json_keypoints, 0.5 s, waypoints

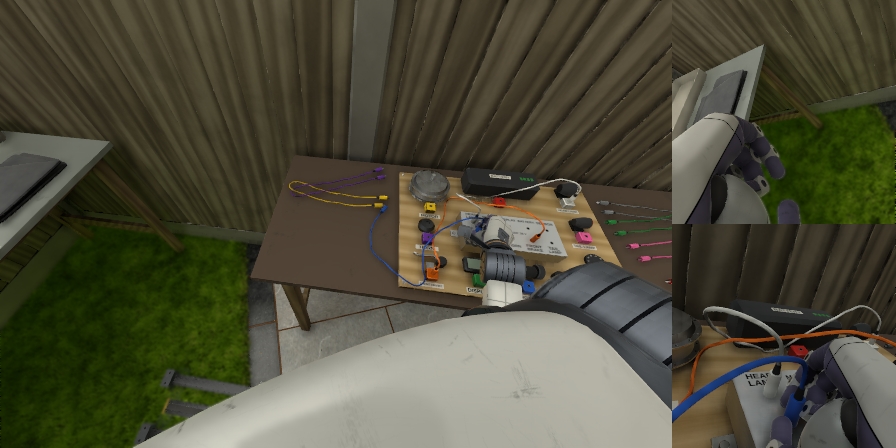R 348 -549 858, 51 -16 -84, 34 -86 37, 1, tips 18 35 106, 19 59 108, 6 43 72, -10 41 64, -22 40 58. L 390 470 1136, 0 0 -100, -100 1 0, 10, tips 17 -29 107, 18 -65 108, 6 -43 74, -10 -40 66, -21 -40 59. Base. Head -22 55. Camera 117 -26 1474, 53 -22 -82, -38 -93 0
{"right": {"points": [286.5, -529.2, 959.2, 344.2, -539.5, 853.9, 351.3, -557.7, 861.7], "thumb": [17.9, 35.0, 106.0], "index": [18.5, 58.8, 108.0], "middle": [6.5, 43.1, 71.7], "ring": [-9.8, 40.8, 63.7], "little": [-21.7, 39.6, 57.7]}, "left": {"points": [389.7, 469.6, 1256.3, 375.3, 469.9, 1136.3, 405.1, 469.7, 1136.4], "thumb": [17.4, -29.0, 106.6], "index": [17.9, -64.7, 107.8], "middle": [6.2, -43.1, 74.4], "ring": [-9.7, -40.1, 65.9], "little": [-21.5, -39.5, 59.4]}, "base": [0.0, 0.0, 0.000], "head": [-0.387, 0.959]}

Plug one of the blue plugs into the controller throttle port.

{"right": {"points": [293.4, -547.4, 963.1, 343.4, -538.2, 854.0, 350.7, -556.7, 857.6], "thumb": [17.1, 34.7, 106.5], "index": [18.7, 57.3, 107.4], "middle": [6.5, 43.2, 71.3], "ring": [-9.9, 40.8, 64.7], "little": [-21.2, 39.7, 57.1]}, "left": {"points": [389.8, 468.8, 1256.5, 375.3, 469.1, 1136.5, 405.3, 468.9, 1136.6], "thumb": [17.2, -28.9, 106.6], "index": [17.4, -64.5, 107.9], "middle": [6.1, -43.2, 74.1], "ring": [-9.6, -40.2, 66.3], "little": [-21.3, -39.6, 59.5]}, "base": [0.0, 0.1, 0.000]}
